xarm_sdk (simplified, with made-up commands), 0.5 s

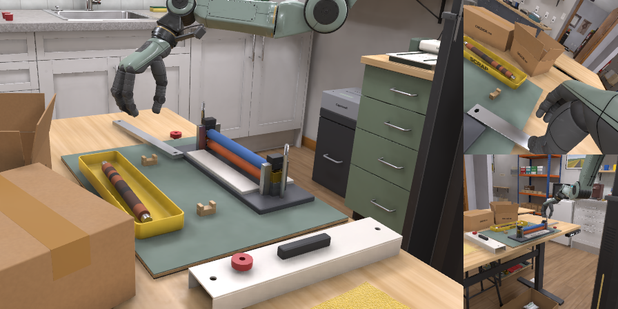R 697 -75 91, -4 12 -99, 91 41 1, 39, tips 20 27 149, 27 85 150, 5 86 150, -16 87 146. Base. Camera 714 1079 421, -19 -91 -36, -98 18 5
arm.set_servo_cartesian([696.8, -75.2, 90.6, 179.3, -7.5, 114.5])
arm.set_gripper_position(290)
arm.move_thumb(19.6, 27.2, 148.5)
arm.move_index(26.9, 85.1, 150.1)
arm.move_middle(5.2, 86.2, 149.6)
arm.move_ring(-15.8, 86.6, 145.7)
base.move(0.0, 0.0, 0.0)

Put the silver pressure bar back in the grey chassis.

arm.set_servo_cartesian([704.9, -87.1, 52.7, 179.3, -7.5, 114.5])
arm.set_gripper_position(294)
arm.move_thumb(19.8, 26.1, 148.6)
arm.move_index(26.9, 85.3, 150.2)
arm.move_middle(5.2, 85.9, 149.7)
arm.move_ring(-15.8, 86.5, 145.7)
